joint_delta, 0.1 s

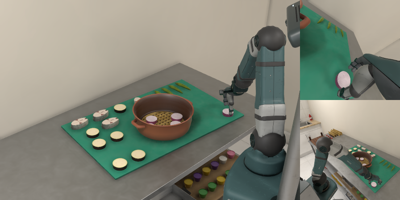R joints 56 16 130 -3 0, 334 -382 44, 0 0 -100, 56 -83 0, 67, tips 15 6 124, 21 88 125, 4 87 125. Torso joints 586. Base. Camera -178 1218 1080, 43 -74 -52, -86 -50 0

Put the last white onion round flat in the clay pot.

R500503501496500497t500503500i500498500m500498500 B500500500
